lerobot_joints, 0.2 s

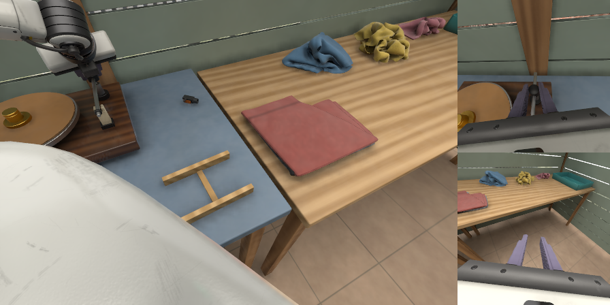R joints 56 100 -55 94 -52 45 -40, 514 -512 171, 75 31 -58, 38 -92 0, 34. L joints 28 114 -41 121 -128 74 103, 354 661 122, 25 71 -66, 95 -32 1, 27. Torso joints 277. Base. Head 35 50. Camera 133 44 422, 53 37 -77, 57 -82 0
{"right_j1.pos": 56.0, "right_j2.pos": 100.4, "right_j3.pos": -54.8, "right_j4.pos": 94.0, "right_j5.pos": -52.4, "right_j6.pos": 44.8, "right_j7.pos": -40.1, "right_grip.pos": 26, "left_j1.pos": 27.7, "left_j2.pos": 114.1, "left_j3.pos": -41.0, "left_j4.pos": 120.6, "left_j5.pos": -127.8, "left_j6.pos": 73.6, "left_j7.pos": 102.7, "left_grip.pos": 21, "t1.pos": 277.1, "forward.pos": 0.0, "left.pos": 0.0, "turn_left.pos": 0.0, "pan.pos": 35.1, "tilt.pos": 50.0}

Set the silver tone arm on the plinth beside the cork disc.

{"right_j1.pos": 56.0, "right_j2.pos": 100.4, "right_j3.pos": -54.8, "right_j4.pos": 94.0, "right_j5.pos": -52.4, "right_j6.pos": 44.8, "right_j7.pos": -40.1, "right_grip.pos": 26, "left_j1.pos": 27.3, "left_j2.pos": 113.4, "left_j3.pos": -42.0, "left_j4.pos": 120.7, "left_j5.pos": -129.2, "left_j6.pos": 73.2, "left_j7.pos": 103.9, "left_grip.pos": 0, "t1.pos": 277.0, "forward.pos": -0.1, "left.pos": 0.0, "turn_left.pos": 0.0, "pan.pos": 34.9, "tilt.pos": 50.0}
